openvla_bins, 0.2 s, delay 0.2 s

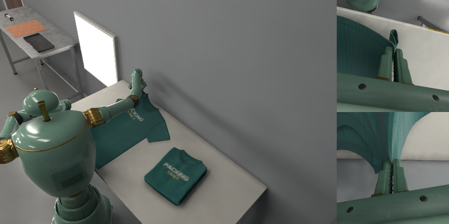R -224 -168 2180, 6 56 83, -88 -37 31, 4. L -675 111 1847, -6 72 69, -69 -53 49, 5. Base. Camera 1496, 5 -73 -68

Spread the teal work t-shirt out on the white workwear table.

129 114 114 128 128 128 14 129 114 114 128 128 128 15 128 128 128
